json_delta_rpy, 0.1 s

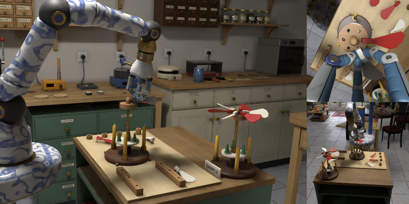R 502 -13 247, -9 20 -98, 99 6 -8, 4, tips 0 -5 146, 14 10 147, -6 3 146. Base. Camera 0 -1167 519, 43 87 -22, 90 -44 4

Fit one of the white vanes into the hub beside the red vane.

{"arm": {"position": {"x": -0.3, "y": -0.3, "z": -2.1}, "grip": 0.02}}
